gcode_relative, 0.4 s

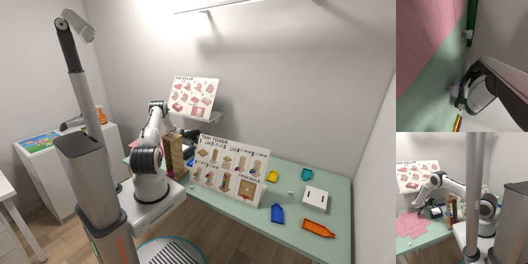R 714 241 808, 13 -83 -54, 99 15 0, 5, tips 25 47 155, 26 85 157, 9 62 105, -14 57 93, -30 55 85. Base. Camera -291 -649 1561, 66 62 -42, 66 -75 -5

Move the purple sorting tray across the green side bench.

G91 G1 X-1.4 Y6.7 Z3.8 A0.0 B0.0 C0.0 S0.0
M100 (thumb) 0.8 6.1 -3.2
M100 (index) 1.0 -4.7 -3.6
M100 (middle) 0.1 -0.1 -5.3
M100 (ring) 0.0 0.0 -4.1
M100 (little) 1.2 0.0 -3.2
